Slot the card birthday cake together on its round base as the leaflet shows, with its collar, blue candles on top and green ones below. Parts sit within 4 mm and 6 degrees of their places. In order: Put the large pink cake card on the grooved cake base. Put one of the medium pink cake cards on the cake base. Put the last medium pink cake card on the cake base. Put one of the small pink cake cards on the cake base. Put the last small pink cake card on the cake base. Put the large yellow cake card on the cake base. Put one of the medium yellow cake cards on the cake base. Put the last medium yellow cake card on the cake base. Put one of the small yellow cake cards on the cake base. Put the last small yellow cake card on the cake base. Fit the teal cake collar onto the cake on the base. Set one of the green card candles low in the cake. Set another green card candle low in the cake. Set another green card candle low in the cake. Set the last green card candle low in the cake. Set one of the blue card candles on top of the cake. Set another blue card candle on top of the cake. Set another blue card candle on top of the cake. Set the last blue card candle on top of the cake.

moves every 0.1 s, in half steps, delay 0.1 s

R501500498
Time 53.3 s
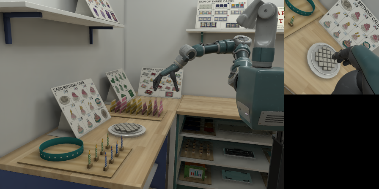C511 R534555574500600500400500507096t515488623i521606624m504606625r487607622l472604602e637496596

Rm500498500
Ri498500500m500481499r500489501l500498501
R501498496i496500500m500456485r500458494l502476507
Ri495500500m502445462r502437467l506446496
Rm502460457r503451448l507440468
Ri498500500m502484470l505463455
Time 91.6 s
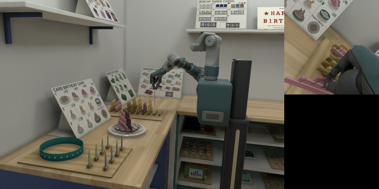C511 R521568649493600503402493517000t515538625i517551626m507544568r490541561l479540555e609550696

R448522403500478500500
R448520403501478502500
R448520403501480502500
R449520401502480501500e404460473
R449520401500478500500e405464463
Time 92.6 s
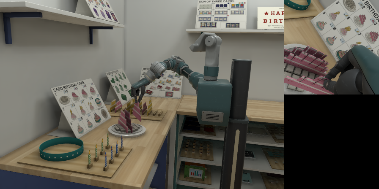C511 R493579600492600503402493480000t515538625i517551626m507544568r490541561l479540555e559529680

R474522448499488502500
R491524476
R500516494
hold
hold
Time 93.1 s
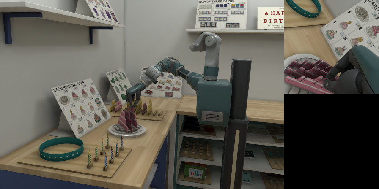C511 R488584591491600503404492473000t515538625i517551626m507544568r490541561l479540555e548530673

hold
R501500498
R501504498501502498500
R499506498
R499508498499504498500
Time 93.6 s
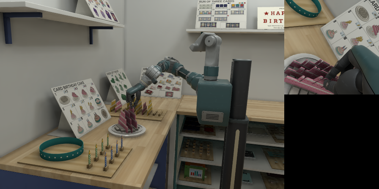C511 R488584591492600503404493474000t515538625i517551626m507544568r490541561l479540555e548530673

R499510498
R501510498
R501510498
R501510498
R501510498
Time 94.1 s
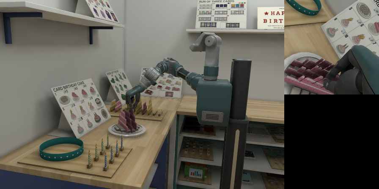C511 R488587591493600502403493475000t515538625i517551626m507544568r490541561l479540555e547532673

R502510499
R503510497
R503510497
R501510498
R501510498
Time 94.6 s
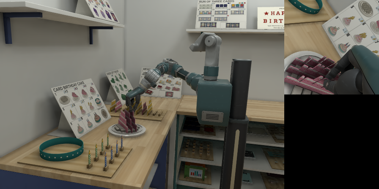C511 R488590591493600502403493475000t515538625i517551626m507544568r490541561l479540555e547533673

hold
hold
hold
R501500498
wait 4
R503500497t500504499i500497499
Rt500501500i500499500
Rt500499500i500501500
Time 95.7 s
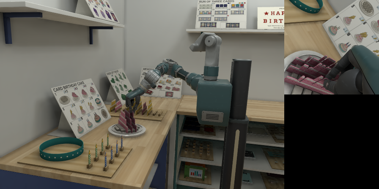C511 R488591591493600502403493475000t515538625i517551626m507544568r490541561l479540555e546534673

Rt500499500i500502500
Rt501498500i500502500
Rt501497500i500503500
Rt500494500i499508500m500500502r500500501l500500501
Rt500497500m500500504r500500502l500500502
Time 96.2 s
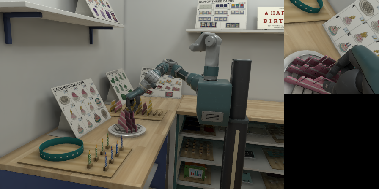C511 R488591591493600502403493475000t516535625i517554626m507544568r490541561l479540555e546534673

Rm500500504
Rr500500502l500500502
R501494498t500501499m500500502r500500502l500500502
R501484498
R501472498r500500502
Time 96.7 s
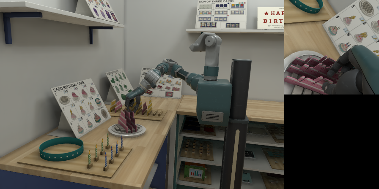C511 R488590591493600502403493475005t515533624i516561626m507544573r490541564l478540558e546534673

R501466498l500499501
R502470499r500499501
R501482498r500499501
hold
Rl501500500
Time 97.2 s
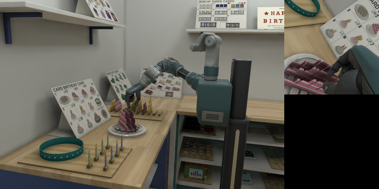C511 R488584591493600502403493475004t515533624i516561626m507544574r490540566l478539559e548531673

hold
hold
hold
R503500497
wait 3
R505496510498502499500t500495501i499504500
R507492525496506501500
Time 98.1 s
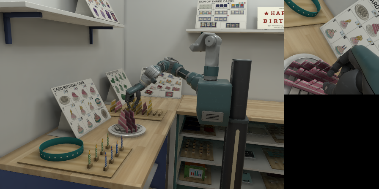C511 R488584591493600502403493475005t515533624i516561626m507544574r490540566l479539559e548531673

R513494554489510501500t500496500
R518502579484512499500e579530564
R522508601480516498500i500501500
R524508608479518500500
R525508610479518500500
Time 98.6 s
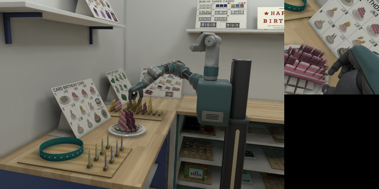C511 R492584609492599490401491487011t515528624i515565626m507544574r490540566l479539559e563537685

R525508610480518498500
R524508612480518498500
R523508611478518497500
R524510612477518499500
R524508612479518500500
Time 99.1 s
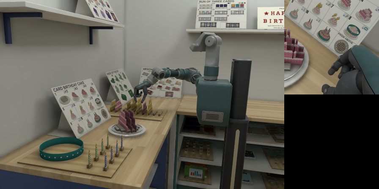C511 R498586638491595472400491504011t515528624i515565626m507544574r490540566l479539559e593551696

R524508612480518498500
R523508611480518498500
R523510611479520500500
R524510612479520500500
R527508611478518497500
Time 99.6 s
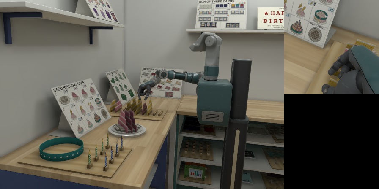C511 R504589667485588456403494522011t515528624i515565626m507544574r490540566l479539559e615558695

R526510608478518497500
R522512601481516501500
R519516587484514499500
R514522557490510499500
R506526523
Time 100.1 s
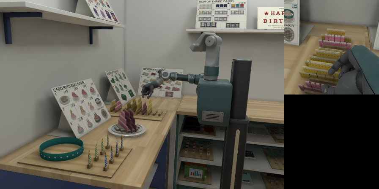C511 R510592692479580443407500536011t515528624i515565626m507544574r490540566l479539559e623560693

R502518501
R501504496500500500500
hold
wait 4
R499496496
hold
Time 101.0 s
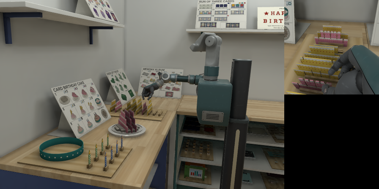C511 R510595693478579443407501537011t515528624i515565626m507544574r490540566l479539559e624560693

hold
hold
R502510499t500505500i500494500
R502522499501500502500
R502528499i501494500
R502524499t500504500i501494500
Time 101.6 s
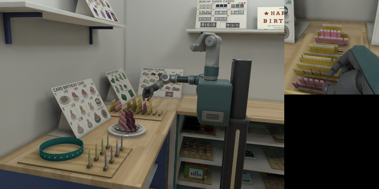C511 R510598693477579443407500537005t515532624i515560626m507544574r490540566l479539559e624560693

R502518499t500504500i501494500
R501510498i501494500
Rt500504500i501495499
R501500496t499504500i500496499
Rt500502500i500499500
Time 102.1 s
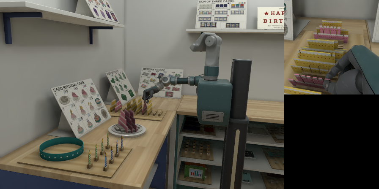C511 R510601694477579443407500537000t515537624i517552626m507544574r490540566l479539559e624560693

Rt500503499i500495499m500500499r500500499
Ri501494498m500500497r500500497l500500498
R501496498t500504499i501493498
R501486498m500500497r500500497l500500497
R501470496i501495498m500500497l500501498
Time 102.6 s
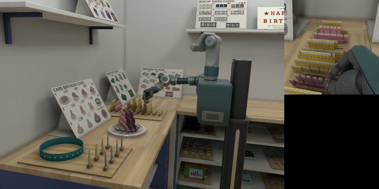C511 R510601694477579443407500537000t515538625i517551626m507544571r491540563l479539557e624560693

R503444497r499501498l500501498
R502422499
R501410496
R497408491
R485416466498494499500
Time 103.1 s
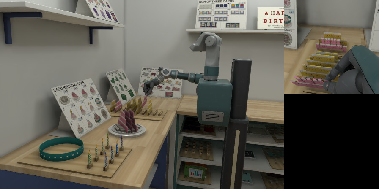C511 R510585693477579443407500537000t515536625i517549625m507544569r490541561l478540555e624560693

R473432437498488499500t501507498i500499500
R464456414498484499500
R457476401496482499500
R454488396496482501500
R454490396496482501500
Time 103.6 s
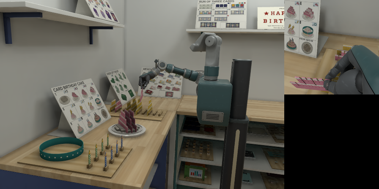C511 R502572675485578439403501526000t515538625i517551626m507544569r490541561l478540555e614557696

R456488397496482501500e439484502
R456488397496480501500e435478501
R454488396496480501500
R454488396496482499500
R454488396496482499500
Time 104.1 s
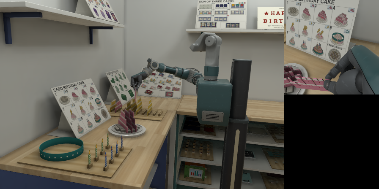C511 R490569649495576435400502509000t515538625i517551626m507544569r490541561l478540555e597553696

R456488397498482501500
R456488397496482501500
R456488397496482501500e414482474
R454488396496482501500
R454488396498482501500
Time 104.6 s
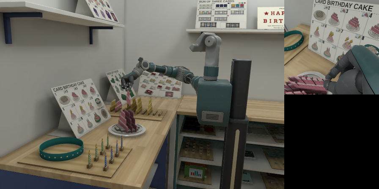C511 R478566623507574433400502492000t515538625i517551626m507544569r490541561l478540555e575549692

R454488396496482501500
R456492399496482501500
R464510412498486501500e429500458
R473532431498490499500e449510468
R486552462498494499500e472520483
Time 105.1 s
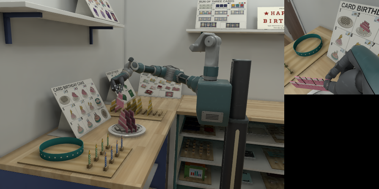C511 R467566598517572433403502477000t515538625i517551626m507544569r490541561l478540555e552547681

R494562486
R501564498
R502564499
R503564497
R503562497
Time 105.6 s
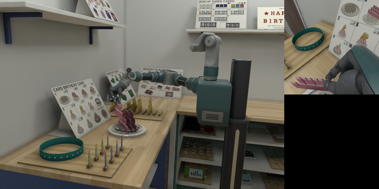C511 R465582596518571433403502475000t515538625i517551626m507544569r490541561l478540555e549554680

R501552498
R501538498
R501518498
hold
hold
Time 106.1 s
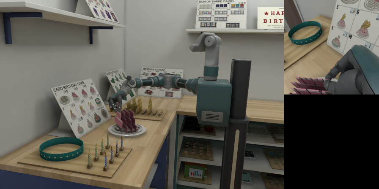C511 R465592596518571432403502475000t515538625i517551626m507544569r490541561l478540555e549560680

hold
R501500496
R501504498502500499500e496494499
R501508498503500497500
R499508498503500497500
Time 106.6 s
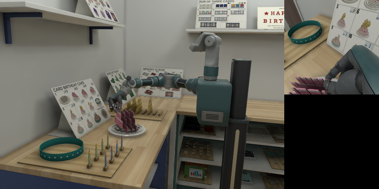C511 R465593596519572433403503475000t515538625i517551626m507544569r490541561l478540555e549559680

R499510498503500497500
R499510498503500497500
R501510498503500497500
R501510496
R501508496
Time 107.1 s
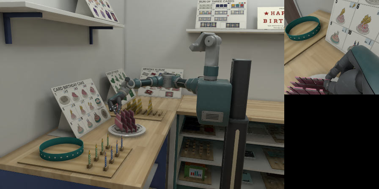C511 R465596596521573435403506476000t515538625i517551626m507544569r490541561l478540555e548559679

R501510498
R502510499
R502510499
R502508499
R501510498
